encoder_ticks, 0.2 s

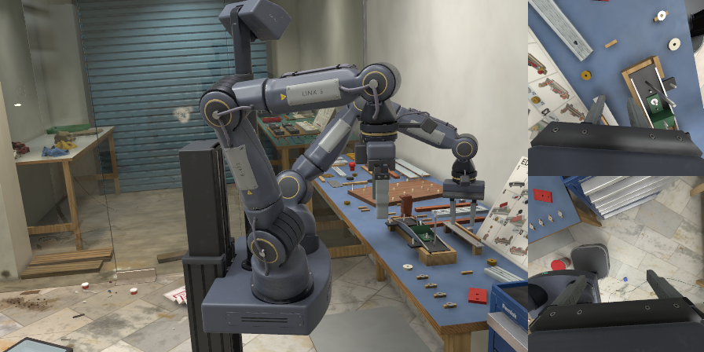R joints 21 -13 9 92 -18 96 -15, 288 -369 1213, 0 0 -100, 0 -100 0, 110. L joints -8 42 -2 75 -20 66 -91, 563 183 981, 0 0 -100, -96 28 0, 41. Torso joints 533. Base. Camera 228 -1295 1499, -16 96 -24, 99 15 -6
2290,1896,2149,3096,1848,3143,1875,110,1958,2529,2025,2901,1816,2804,1013,41,533,0,0,2048

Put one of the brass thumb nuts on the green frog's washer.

2290,1898,2149,3095,1847,3143,1875,110,1944,2608,2015,2792,1834,2831,1081,41,533,0,0,2048
